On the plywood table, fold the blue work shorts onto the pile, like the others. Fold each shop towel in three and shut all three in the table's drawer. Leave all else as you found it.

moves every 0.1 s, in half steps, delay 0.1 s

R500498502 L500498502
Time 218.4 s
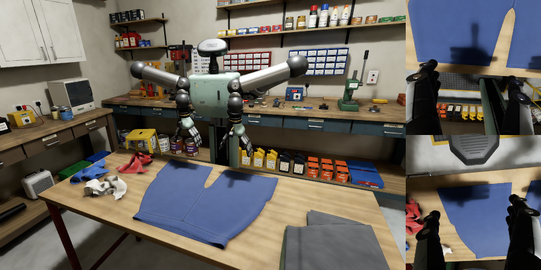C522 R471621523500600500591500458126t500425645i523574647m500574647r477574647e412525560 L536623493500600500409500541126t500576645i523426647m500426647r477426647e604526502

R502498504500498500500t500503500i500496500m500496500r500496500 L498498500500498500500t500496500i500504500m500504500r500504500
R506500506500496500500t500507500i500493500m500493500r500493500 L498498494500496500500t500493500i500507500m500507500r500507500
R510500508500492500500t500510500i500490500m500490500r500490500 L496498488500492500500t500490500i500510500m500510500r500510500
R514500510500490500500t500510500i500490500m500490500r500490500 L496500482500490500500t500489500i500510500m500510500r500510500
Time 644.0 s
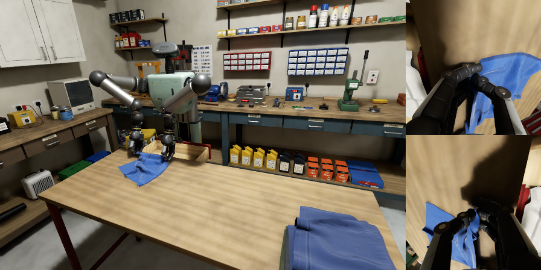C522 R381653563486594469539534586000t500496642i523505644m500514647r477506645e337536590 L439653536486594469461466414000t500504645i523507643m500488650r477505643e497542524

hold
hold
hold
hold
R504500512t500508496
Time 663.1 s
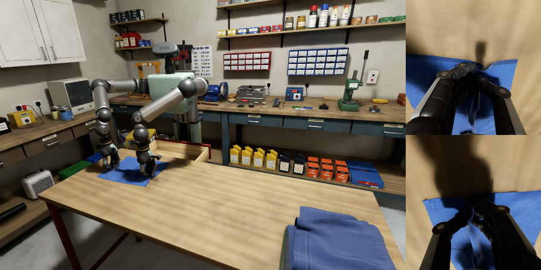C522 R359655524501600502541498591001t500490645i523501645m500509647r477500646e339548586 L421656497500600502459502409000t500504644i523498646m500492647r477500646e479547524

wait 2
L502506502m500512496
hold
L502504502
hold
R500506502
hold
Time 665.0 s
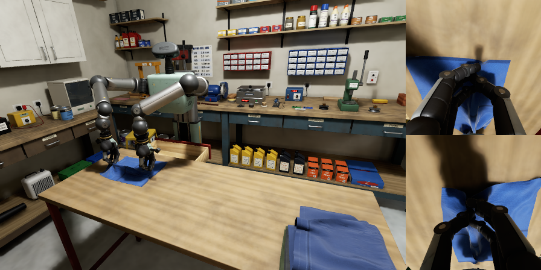C522 R361645524500600500542500591000t500494644i523497644m500511648r477496644e338542588 L421645498500600500459500409000t500501643i523504643m500490649r477507643e482541525

R510446520 L508446518i500494503
R510444524r500499500 L510446522t500499500i500496502m500508497r500493502
R510446526 L512448524
R512448526 L510450526t500499500i500498501m500506498r500498501e514468510
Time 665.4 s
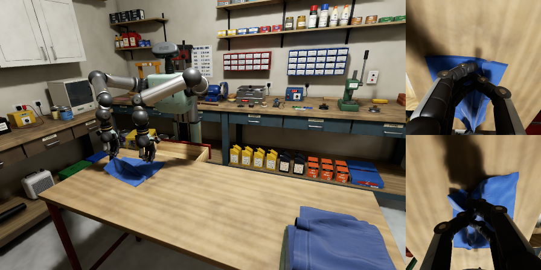C522 R363634528500600500542500591000t500494644i523496644m500511648r477495643e335535592 L422634502500600500459500409000t500504644i523499645m500491648r477499646e486534527

R512452526t500513493m500485494 L510452526t500500499
R512452528 L512452526t500501500m500505498
R512454530e498470518 L512454528
R515454532t500512494i500499500e500468518 L515454532t500499500
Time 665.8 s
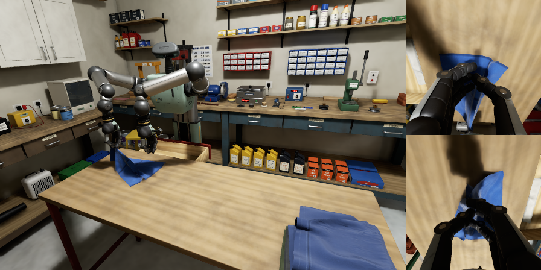C522 R365623533500600500542500591000t500494644i523496644m500511649r477494643e333528597 L424623507500600500459500409000t500505644i523497646m500491648r477497646e491527529

R517456536m500485494e502464522 L517456534t500499499e516466516
R517456538e504460524 L519458536e514458522
R517458540r500499500e502464524 L517460538e516464518
R519460538 L517460538t500498500i500501500m500505498
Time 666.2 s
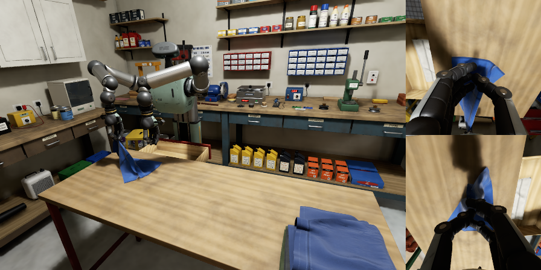C522 R368614540500600500542500591000t500495643i523495644m500512649r477494643e333520603 L427614514500600500459500409000t500505644i523497646m500491648r477497646e496520533

R519464538m500484494 L519462538t500498500
R519466540 L519464538e518472520
R517468538t500511494e502474524 L519470538t500499499i500499500m500504498e514466524
R515472534e510466524 L517474534i500499500e512474520
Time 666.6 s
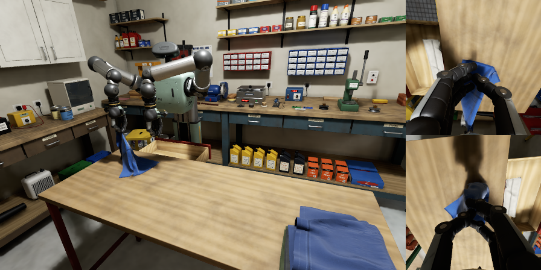C522 R372606548500600500542500591000t500496643i523495644m500512649r477494643e332515608 L431606522500600500459500409000t500505645i523498646m500491648r477497646e501514536

R510480526e508476516 L512480526
R508486518 L508486520t500498499i500501500
R504492510t500508496 Lm500505498r500500499
R500498504
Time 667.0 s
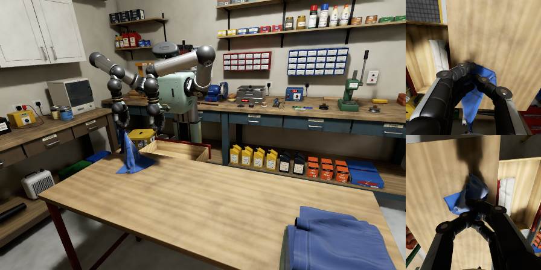C522 R375601554500600500542500591000t500500641i523495644m500510649r477494643e333509613 L433601527500600500459500409000t500505644i523497646m500491648r477497646e504510540

hold
hold
Rt500498502i500506502m500491496r500507502 L502498504
L502498504498500500500
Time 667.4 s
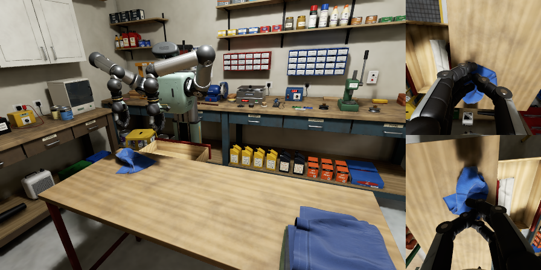C522 R375601554500600500542500591000t500501641i523495644m500510649r477494643e332509613 L433601527500600500459500409000t500505644i523498646m500491648r477497645e504510540

Rt500498502r500507502
Rt500497501i500503501m500492497
Rt500495502i500503501m500494498r500503501 Lm500504498
Rt500495501m500494497
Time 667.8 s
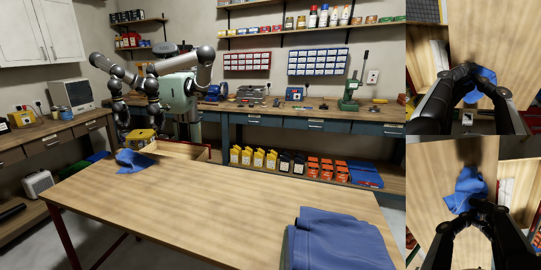C522 R375601554500600500542500591000t500498643i523501646m500510649r477501646e332509613 L433601528500600500459500409000t500505644i523498646m500491648r477497645e505510540

Rt500497501i500501500
Rt500499500
hold
R500502498500498500500t500497500i500503500m500499498r500503500 L500502504500496500500t500502500i500496500m500501499r500497501
R498508492t500490501i500510501m500505499r500510500 L498508506500492500500t500509500i500490500m500495499r500490501
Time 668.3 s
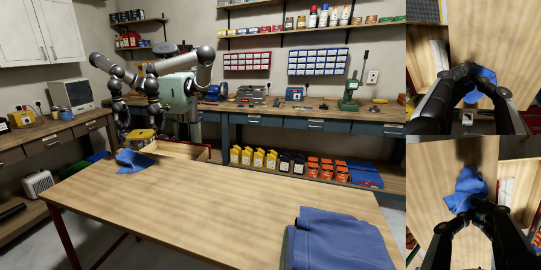C522 R375601554500600500542500591000t500495643i523502646m500508648r477502646e332509613 L433601528500600500459500409000t500505644i523498646m500491648r477497645e505510540

R498514484500496498500t500485502i500514501m500510499r500514501 L494516508500486502500t500515500i500485500m500490499r500486501
R496520476502496496500i500513501m500510500r500513501 L492522510500480504500t500513501r500488501
R494524470502494496500i500508500 L492526510500474504500
R493526466500494496500m500503500 L492530512500470506500
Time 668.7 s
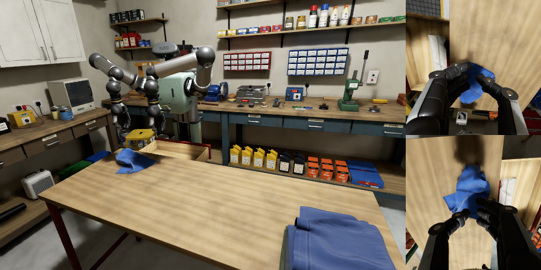C522 R374604550501600501539499592015t500483645i523514647m500516647r477514647e333511610 L432604529499600500468499405015t500516644i523486646m500484647r477486647e504512538

R491526464500494496500 L490532514498468506500
R491528464500494496500m500499499 L490532516498468506500m500501500
R493528466500494496500 L490530516500470504500m500501500
R493528466500494498500 L490532514500470504500
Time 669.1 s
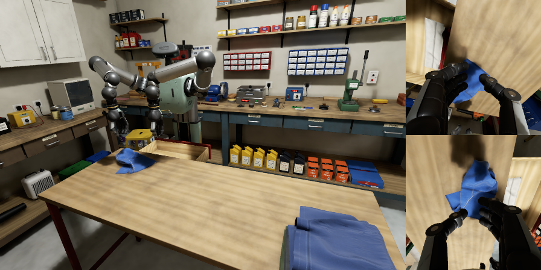C522 R372610542504600502535496594021t500480645i523518646m500518647r477518647e335516604 L430612531495600498491498400021t500520645i523483646m500481647r477483647e504517535

R493528466502494498500t500501500 L490534514500470506500
R493530468502494496500 L488534514500470506500e490518488
R496532470500494496500 L488532514500470506500
R498532470500494496500 L488534514498470504500
